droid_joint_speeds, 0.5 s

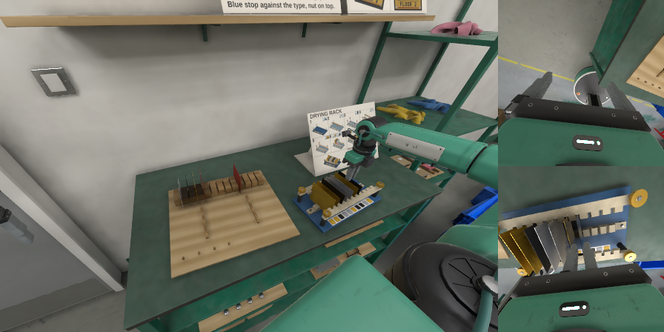R joints 89 99 -96 96 -91 83 0, 399 -688 122, 0 0 -100, -6 -100 0, 13. L joints 99 55 -87 107 98 -98 53, 553 287 264, 0 0 -100, 0 -100 0, 110. Torso joints 620. Base. Head -32 38. Camera 127 -47 623, 67 -41 -62, -53 -85 0

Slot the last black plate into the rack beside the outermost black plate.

[-0.02, -0.27, 0.15, 0.23, 0.00, 0.13, 0.55, 0.84, 0.00, 0.00, 0.00, 0.00, 0.00, 0.00, 0.00, 0.00, 0.000, 0.000, 0.000, 0.000, 0.00, 0.00]
